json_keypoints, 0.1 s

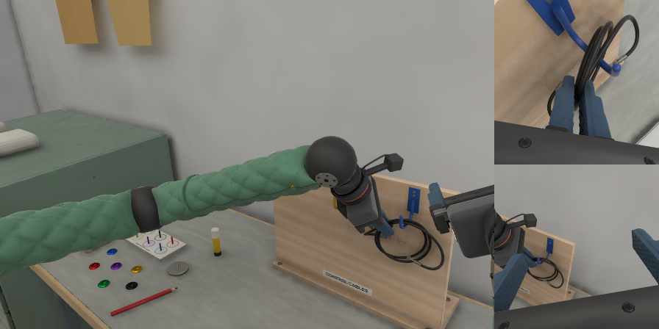R 746 -337 1313, 84 54 -7, 53 -76 38, 110. L 894 -116 1096, 59 -18 -79, -67 -65 -35, 7. Camera 281 -494 1508, 56 75 -36, 78 -62 -7
{"right": {"points": [645.6, -402.2, 1321.3, 711.5, -287.6, 1287.7, 780.1, -386.1, 1337.6]}, "left": {"points": [823.6, -94.1, 1190.8, 884.8, -124.5, 1091.2, 903.2, -106.7, 1100.8]}}

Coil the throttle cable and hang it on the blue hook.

{"right": {"points": [645.8, -402.0, 1321.5, 711.7, -287.4, 1287.6, 780.3, -385.8, 1337.7]}, "left": {"points": [823.6, -94.2, 1191.1, 877.0, -132.1, 1087.4, 910.9, -99.3, 1105.1]}}
